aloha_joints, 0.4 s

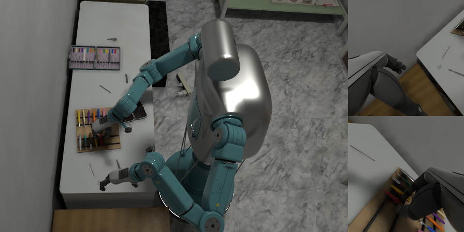R joints 58 3 -62 88 14 -88 56, 542 36 212, 0 0 -100, 99 11 0, 5, tips 15 32 125, 16 61 126, 7 44 74. L joints 34 60 -12 131 51 -91 40, 465 322 334, 0 0 -100, -100 0 0, 96, tips 15 12 123, 21 -106 124, 4 -106 125. Torso joints 256. Base. Camera 471 874 1598, -15 -56 -82, -99 9 13
[0.589, 1.053, -0.213, 2.281, 0.892, -1.581, 0.701, 1.00, 0.015, 0.012, 0.123, 0.021, -0.106, 0.124, 0.004, -0.106, 0.125, 1.017, 0.055, -1.083, 1.541, 0.237, -1.535, 0.985, 0.05, 0.015, 0.032, 0.125, 0.016, 0.061, 0.126, 0.007, 0.044, 0.074, 0.256, 0.000, 0.000, 0.000]

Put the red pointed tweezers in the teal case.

[0.589, 1.053, -0.213, 2.281, 0.892, -1.581, 0.701, 1.00, 0.015, 0.012, 0.123, 0.021, -0.106, 0.124, 0.004, -0.106, 0.125, 0.999, 0.064, -1.090, 1.571, 0.224, -1.545, 0.997, 0.06, 0.015, 0.032, 0.125, 0.016, 0.061, 0.126, 0.007, 0.044, 0.074, 0.256, 0.000, 0.000, 0.000]
